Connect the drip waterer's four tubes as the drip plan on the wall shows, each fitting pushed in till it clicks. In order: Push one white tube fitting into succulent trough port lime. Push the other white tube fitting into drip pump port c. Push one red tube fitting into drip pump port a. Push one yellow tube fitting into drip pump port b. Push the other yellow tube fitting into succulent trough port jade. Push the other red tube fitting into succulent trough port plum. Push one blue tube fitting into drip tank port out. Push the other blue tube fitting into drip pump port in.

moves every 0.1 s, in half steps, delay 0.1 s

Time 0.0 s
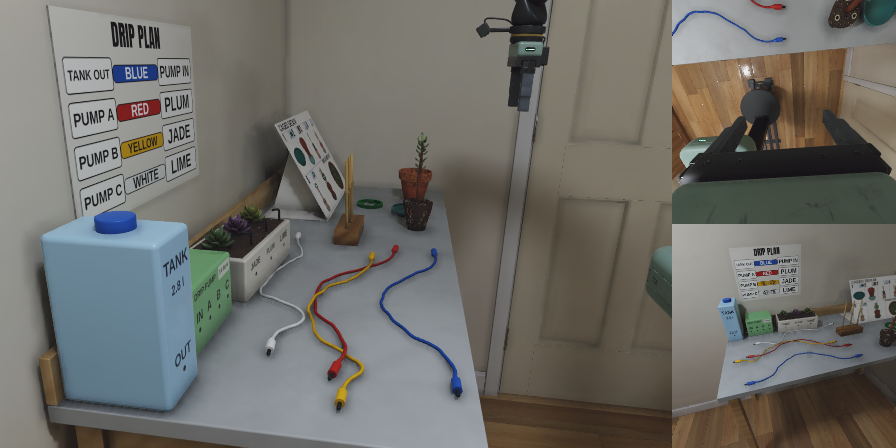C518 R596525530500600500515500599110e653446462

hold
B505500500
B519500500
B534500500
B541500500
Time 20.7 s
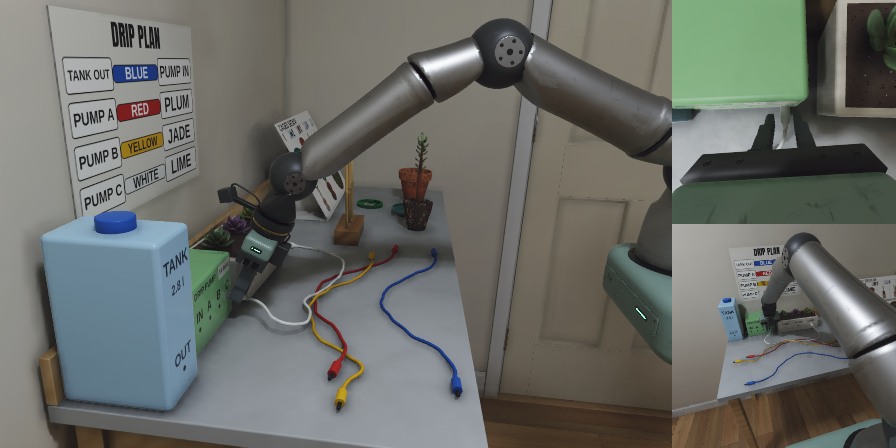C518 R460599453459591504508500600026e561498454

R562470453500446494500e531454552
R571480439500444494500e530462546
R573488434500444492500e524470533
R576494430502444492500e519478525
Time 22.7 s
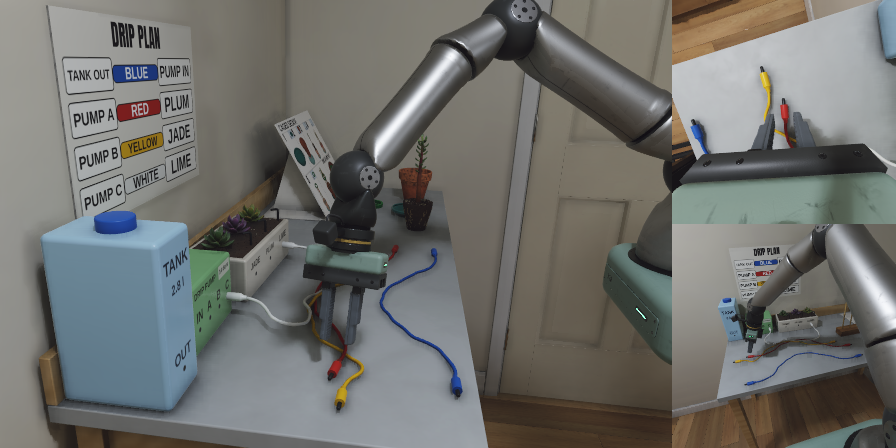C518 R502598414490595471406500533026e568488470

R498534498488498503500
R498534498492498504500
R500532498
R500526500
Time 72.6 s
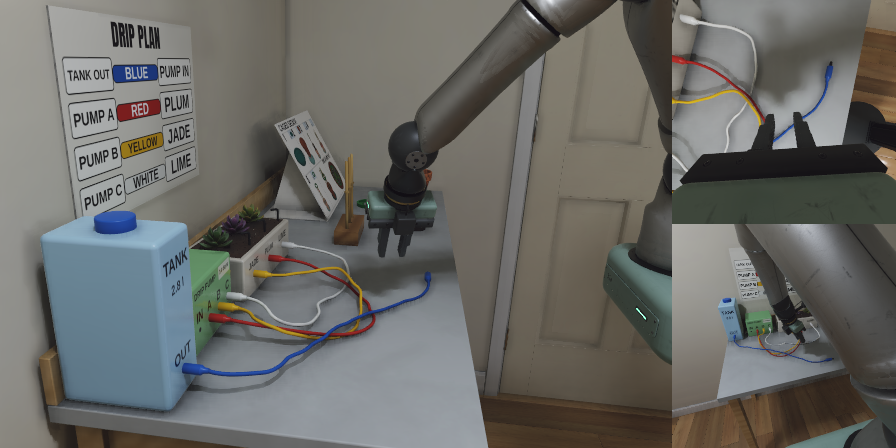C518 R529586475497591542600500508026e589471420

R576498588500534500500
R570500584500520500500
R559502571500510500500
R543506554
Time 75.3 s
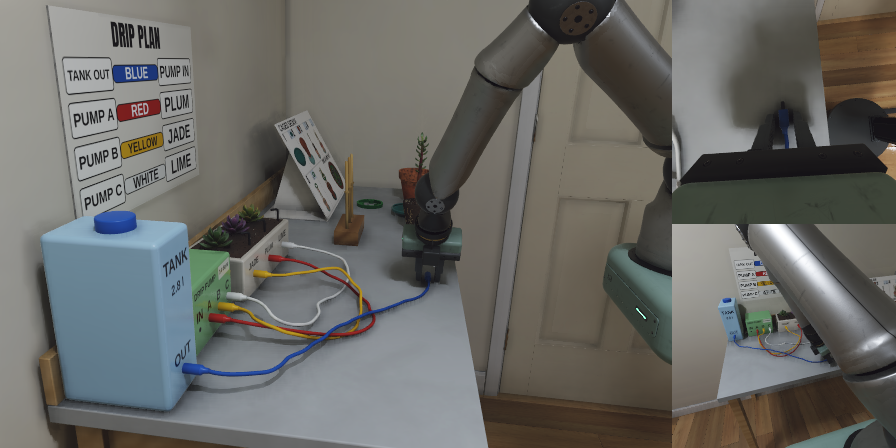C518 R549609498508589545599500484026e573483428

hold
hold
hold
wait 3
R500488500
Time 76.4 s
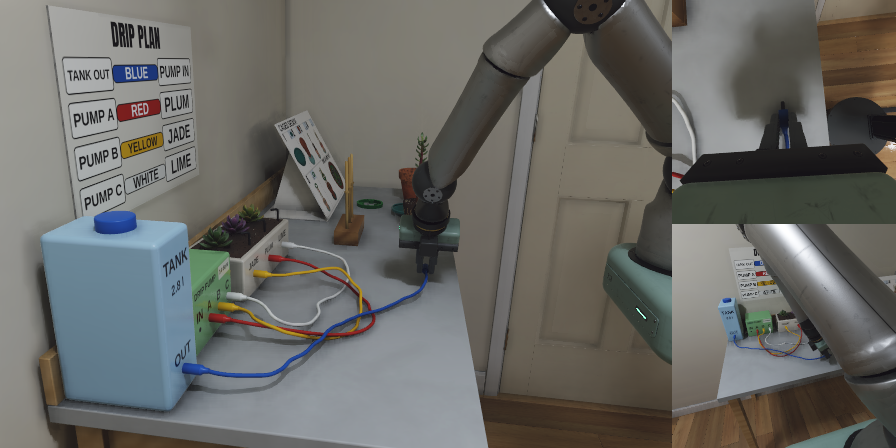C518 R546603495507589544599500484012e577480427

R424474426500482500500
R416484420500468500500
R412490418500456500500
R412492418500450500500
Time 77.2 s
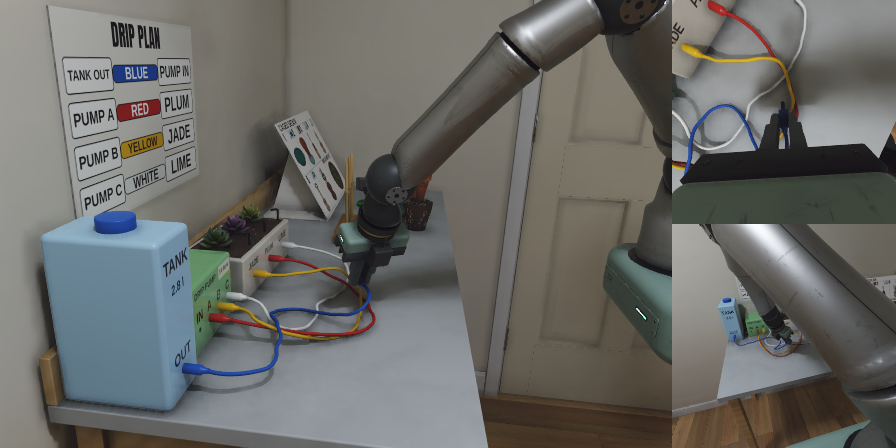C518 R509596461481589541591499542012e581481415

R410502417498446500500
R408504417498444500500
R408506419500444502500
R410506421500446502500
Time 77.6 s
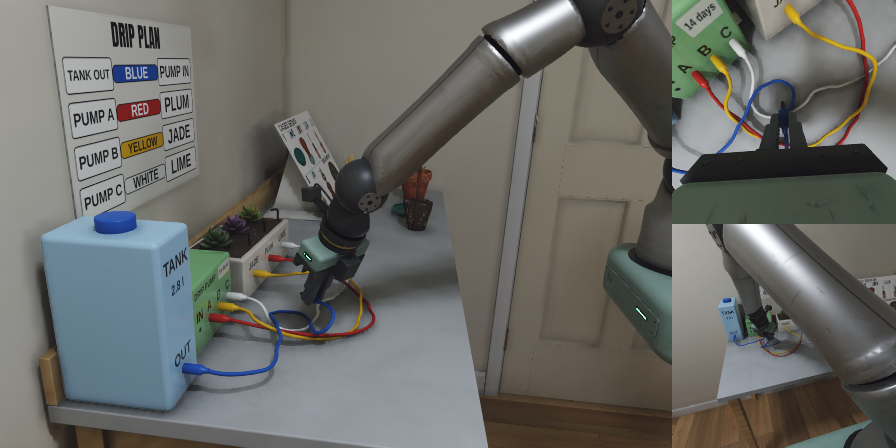C518 R488597443467590530566499575012e577484418

R412508424498446500500
R419512434498446500500
R427512446498450502500
R440510463498464502500
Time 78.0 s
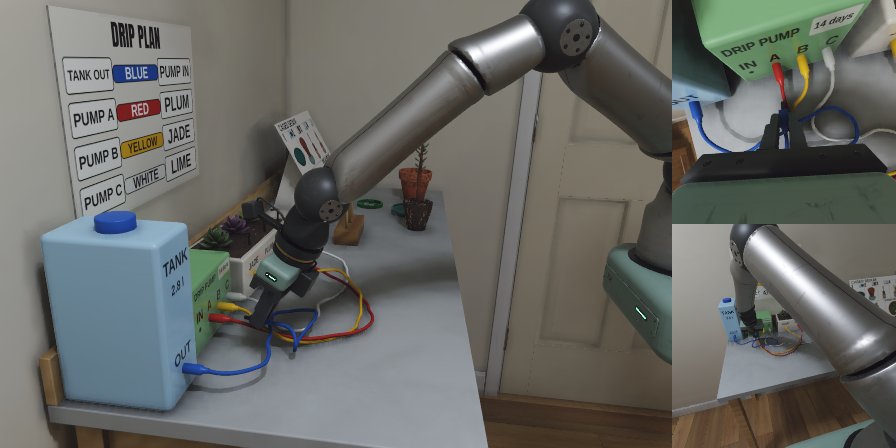C518 R470599427458590514530499595012e568492425

R451510480498478500500
R466510492500488500500
R480506499
R492502500
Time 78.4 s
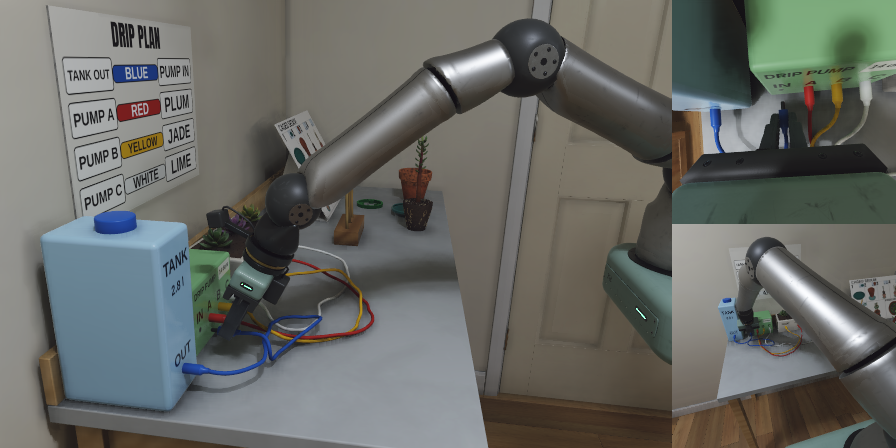C518 R460601423456590507515499599012e562500431

hold
hold
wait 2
R496500502
R492500502498498500500
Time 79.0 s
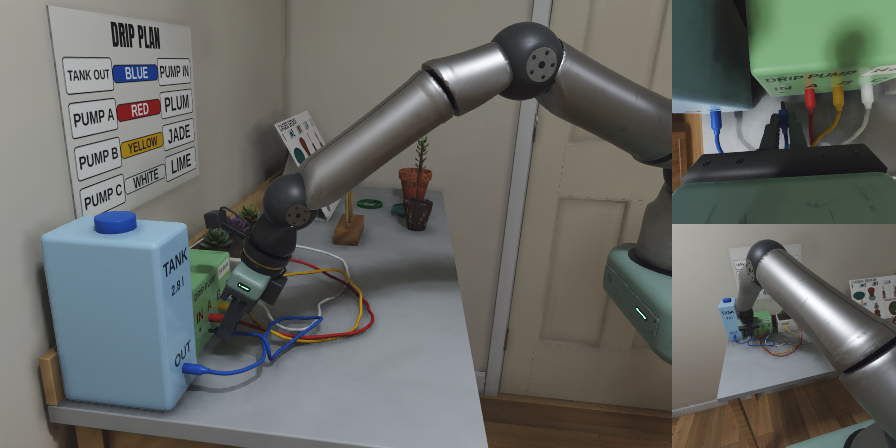C518 R460601423456590507515500599012e562501431

R488500501
R488500503
R490500500500500502500
R488500499
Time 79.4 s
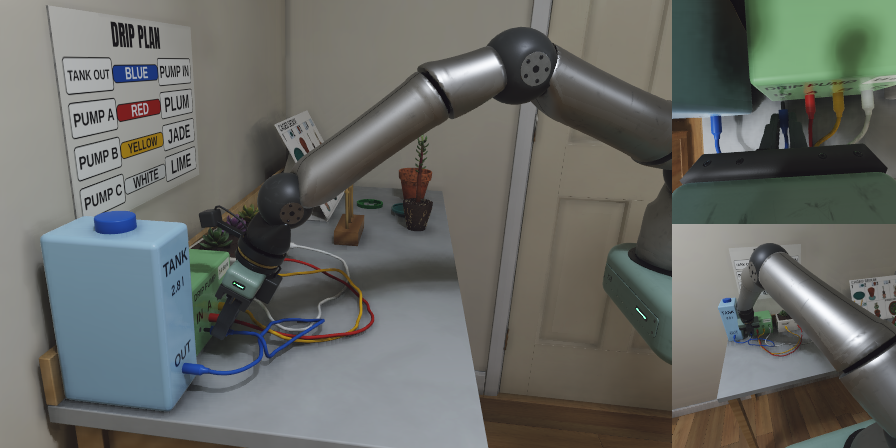C518 R457601424456590506515500599012e560503433

R488500501
R488502503
R488498501
R486500501
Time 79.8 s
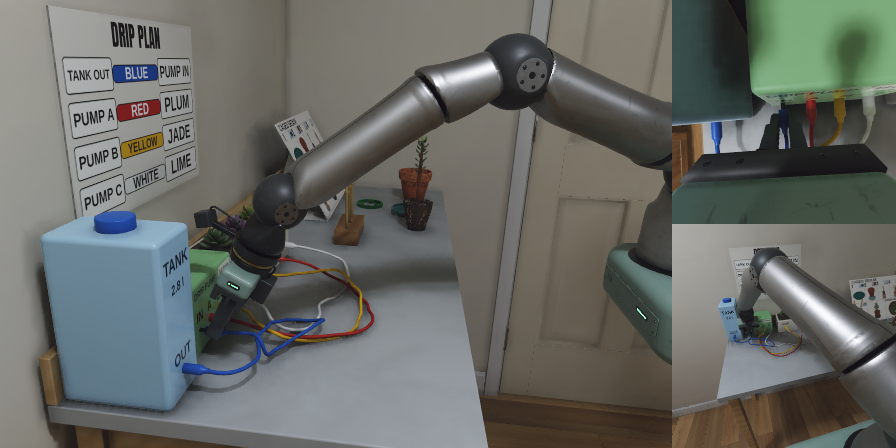C518 R455601424456590506515500599012e560505433

R482500503
R482500503
R480500503
hold
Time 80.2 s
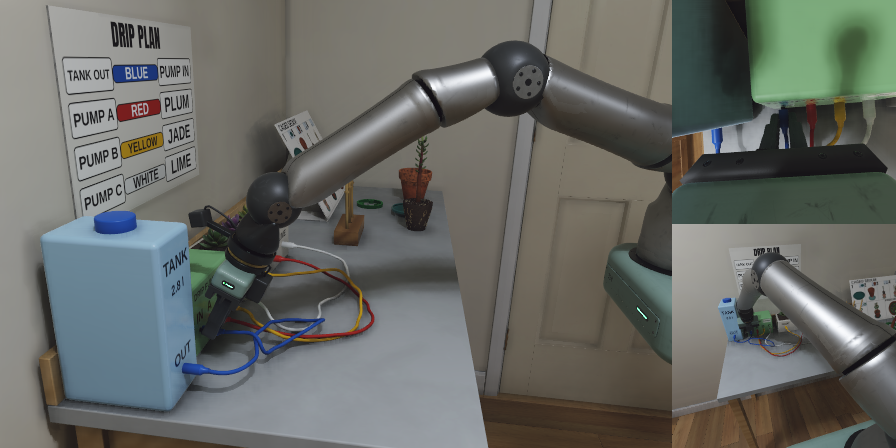C518 R454601424457590506515500599012e559507434

hold
R494500502
R498500500
R500500500
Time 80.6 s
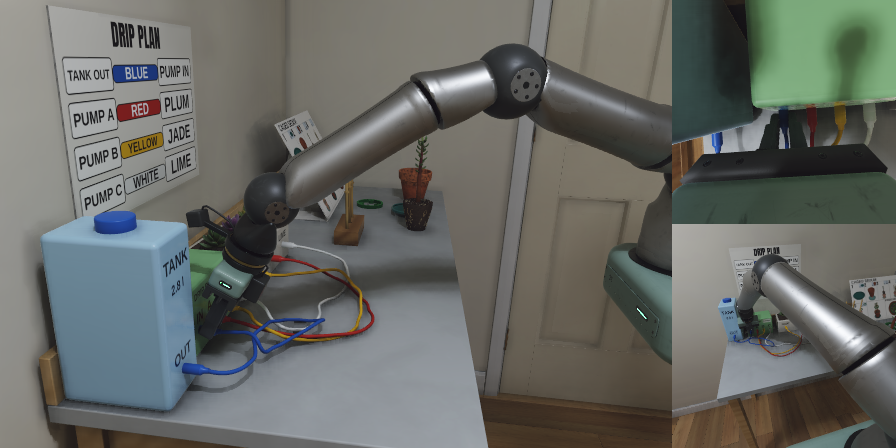C518 R453601424457590506515500599012e558508434

R502500500
hold
hold
hold
R502500500500500500514
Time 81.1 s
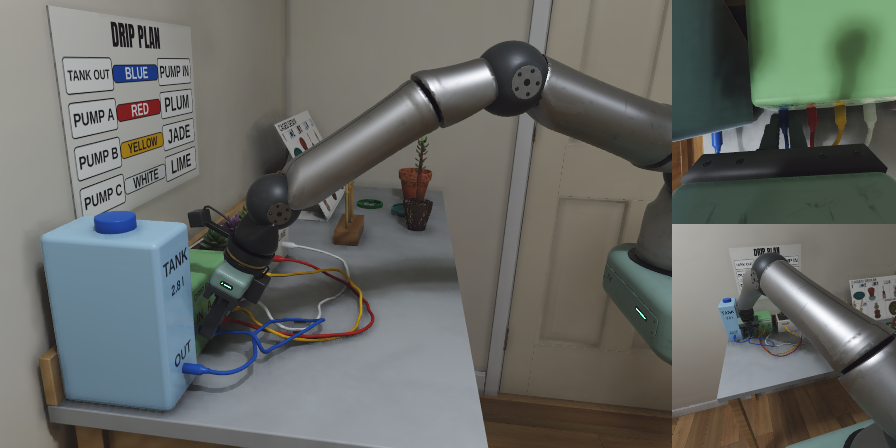C518 R453601424456589506515500599012e559507434

hold
hold
hold
R502496500
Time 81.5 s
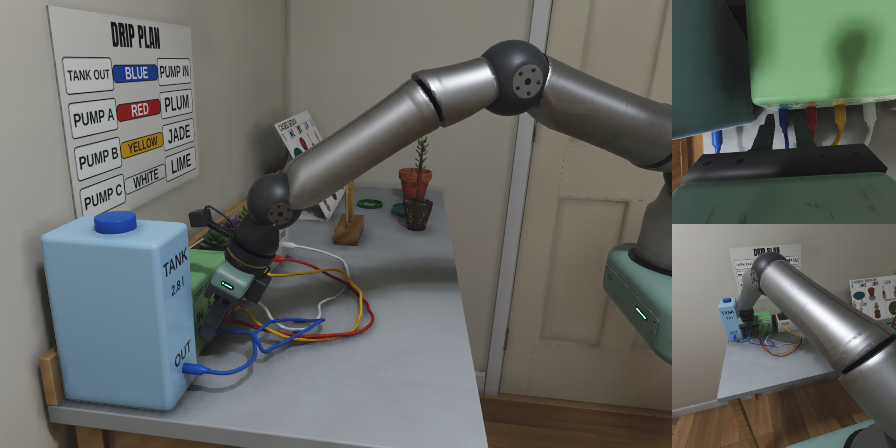C518 R453601424456589506515500599026e559507434

R508488498
R516476497e512470507
R532456496
R548442494
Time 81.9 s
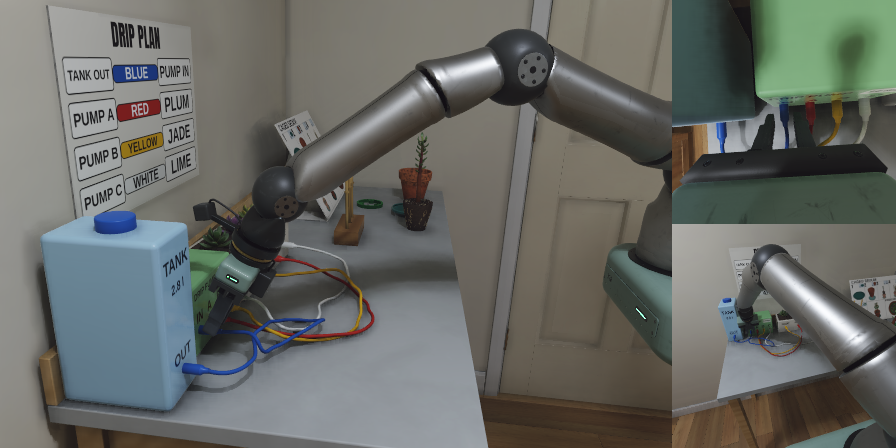C518 R456597424456589506514501599026e560503434

R567436489
R577440490500500498512
R579448490
R575458488500500500513
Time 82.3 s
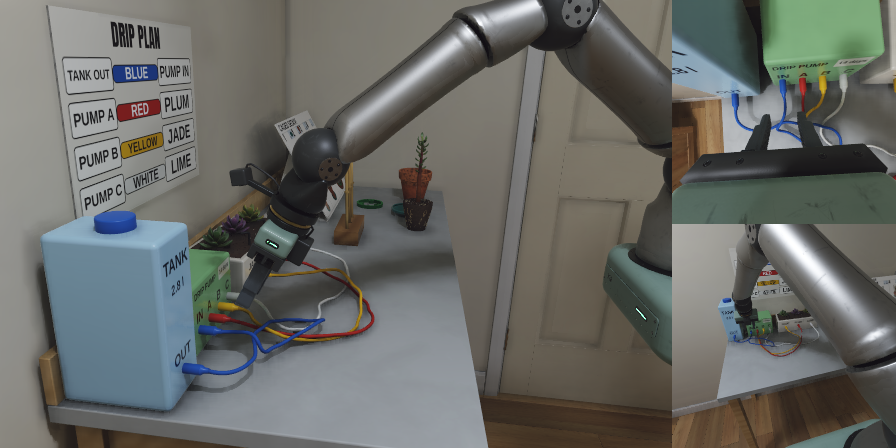C518 R471584422455589506515501599038e571485433

R563472489
R548480492500500498509
R532490496
R518494497
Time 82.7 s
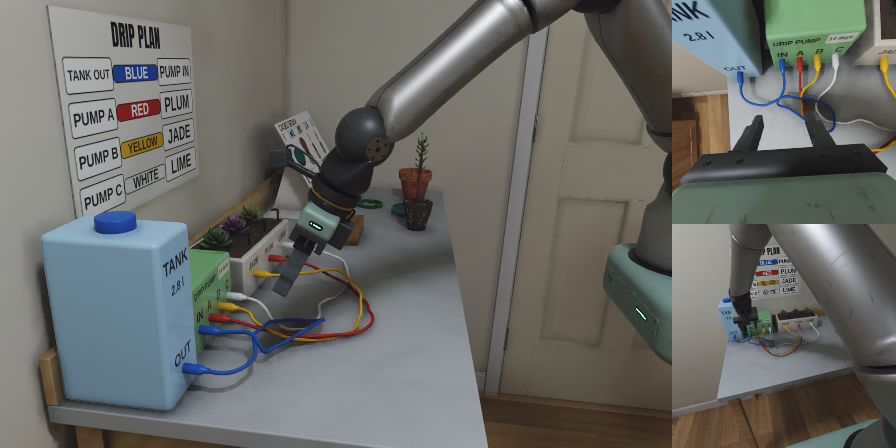C518 R484578419455589506514501599059e581473431

R508498500
hold
hold
hold
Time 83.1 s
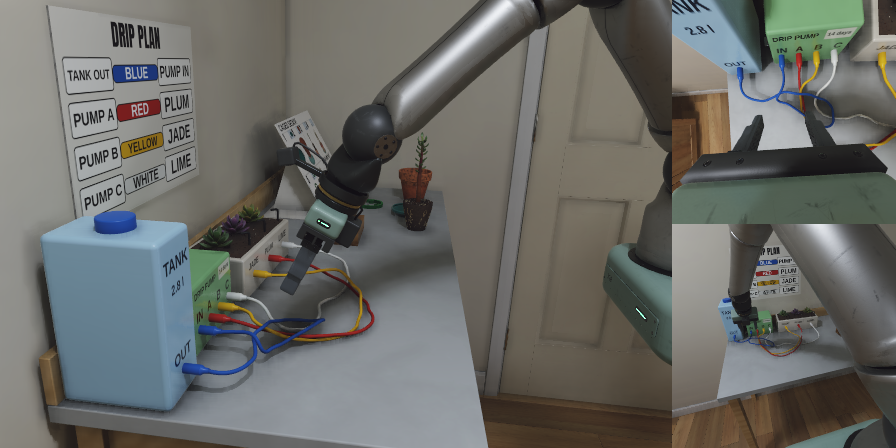C518 R485577419456590506514501599059e583472431

hold
hold
hold
hold
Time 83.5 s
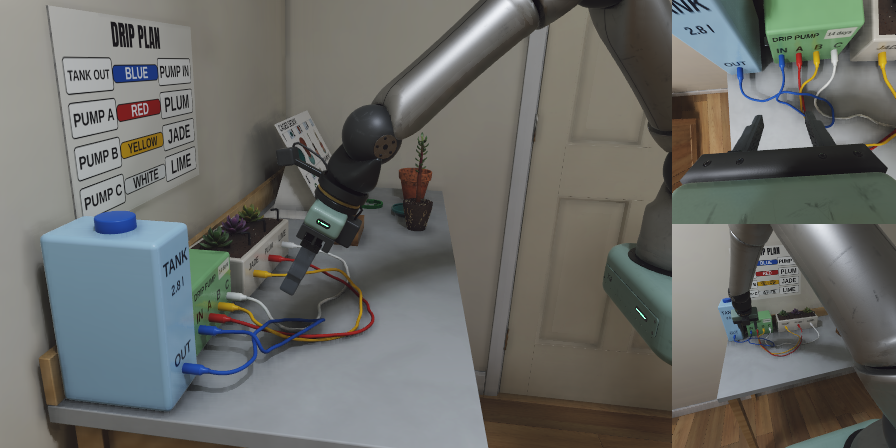C518 R485577419456590506514501599059e583472431

hold
hold
hold
hold
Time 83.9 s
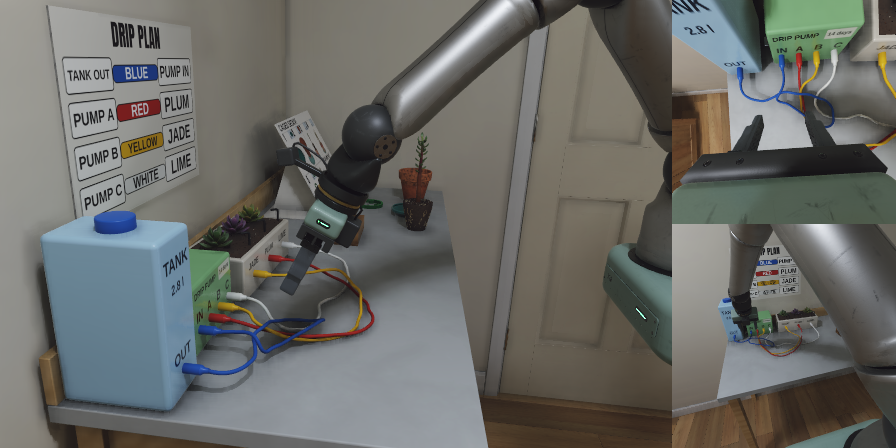C518 R485577419456590506514501599059e583472431

done
